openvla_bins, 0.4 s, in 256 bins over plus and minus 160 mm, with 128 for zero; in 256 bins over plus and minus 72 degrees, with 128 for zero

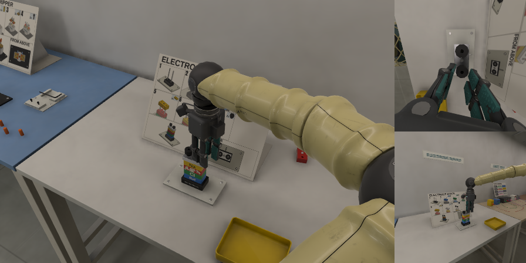R 23 63 862, 0 77 64, 72 -44 53, 31. Base. Camera 744, 1 -77 -64

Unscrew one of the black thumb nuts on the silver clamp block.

121 130 126 128 174 166 0 128 128 128
